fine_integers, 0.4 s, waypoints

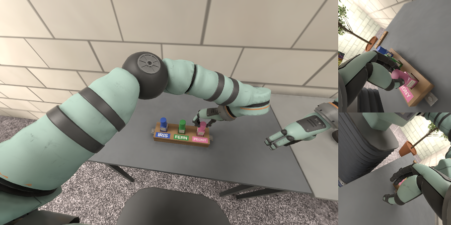R 327 -290 172, 0 1 -100, -25 97 1, 34, tips 12 16 105, 20 62 105, 5 63 105. L 417 -83 104, 0 0 -100, -13 -99 0, 18, tips 13 -24 104, 19 -55 105, 5 -55 105. Base. Head 8 45. Camera 131 8 525, 61 10 -78, 14 -99 -2
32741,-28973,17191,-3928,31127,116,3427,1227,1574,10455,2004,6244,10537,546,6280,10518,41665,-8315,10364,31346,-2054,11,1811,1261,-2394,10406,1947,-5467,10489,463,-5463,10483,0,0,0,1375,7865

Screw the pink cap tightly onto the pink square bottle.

32755,-28973,17189,-3924,31127,100,3426,1242,1578,10457,2002,6240,10539,538,6246,10512,41649,-8267,10264,27568,-15091,-11,300,1256,-4086,9902,1849,-4764,10287,463,-4657,10181,-2,-2,-3,1376,7863
